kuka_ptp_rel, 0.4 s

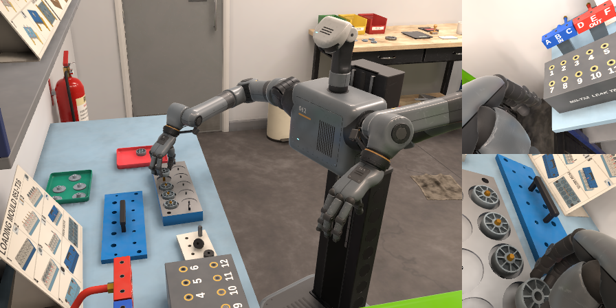R joints -21 73 10 121 69 -51 1, 480 -421 78, 2 -4 -100, 94 34 0, 38, tips 17 18 123, 26 72 125, 6 72 124, -14 43 57. L joints 62 142 -51 138 112 -49 28, 424 404 330, -1 0 -100, -100 -7 1, 96, tips 17 13 122, 29 -106 123, 6 -107 125, -18 -107 121. Torso joints 641. Base. Camera 1100 965 928, -49 -74 -46, -83 55 1

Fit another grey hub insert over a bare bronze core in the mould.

R: PTP_REL {A1 0.40, A2 -0.52, A3 -1.50, A4 -0.56, A5 -0.97, A6 0.82, A7 -0.16}
R: GRIP(22.5)
